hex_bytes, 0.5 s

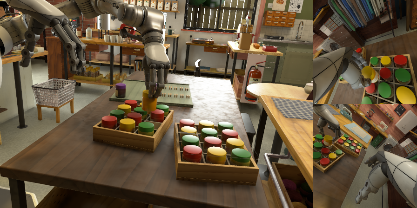R -212 112 562, 0 100 0, 98 0 -20, 104, tips 9 -10 133, 25 112 135, 6 113 135, -11 113 131. L -2 223 785, -2 100 0, -33 -1 94, 36, tips 14 -22 134, 25 -75 135, 6 -73 135, -11 -46 60. Base. Camera 365, 2 32 95, 100 -6 0

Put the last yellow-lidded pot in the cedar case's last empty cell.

80080080080080080000080080080080080080080080080080080080080D6B386C8037FC421CA9800800800800800800800800800800800800800800800
